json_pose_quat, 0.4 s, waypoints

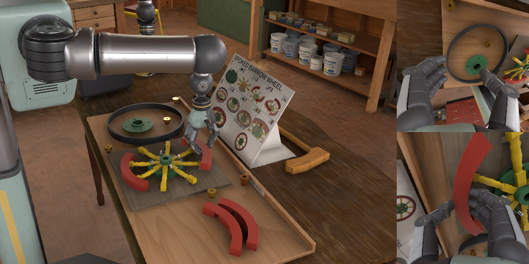R 514 -49 836, 1 -2 -100, -100 1 -1, 22, tips 0 -24 144, 23 19 146, 0 16 146, -23 20 146. L 476 410 957, -7 -23 -97, 6 -97 23, 64, tips 0 42 145, 23 -39 147, 0 -39 147, -23 -39 147. Base. Camera 20 -1168 1587, 34 80 -49, 92 -40 0
{"right": {"position": [0.514, -0.049, 0.836], "rotation": [0.004, 0.704, -0.711, 0.011], "gripper": 0.022, "thumb": [0.000, -0.024, 0.144], "index": [0.023, 0.019, 0.146], "middle": [0.000, 0.016, 0.146], "ring": [-0.023, 0.020, 0.146]}, "left": {"position": [0.476, 0.410, 0.957], "rotation": [0.116, 0.992, 0.024, -0.039], "gripper": 0.064, "thumb": [0.000, 0.042, 0.145], "index": [0.023, -0.039, 0.147], "middle": [0.000, -0.039, 0.147], "ring": [-0.023, -0.039, 0.147]}, "base": [0.000, 0.000, 0.000]}

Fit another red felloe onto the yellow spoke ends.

{"right": {"position": [0.513, -0.048, 0.834], "gripper": 0.007, "thumb": [0.000, 0.000, 0.135], "index": [0.023, 0.005, 0.142], "middle": [0.000, 0.002, 0.141], "ring": [-0.023, 0.006, 0.141]}}
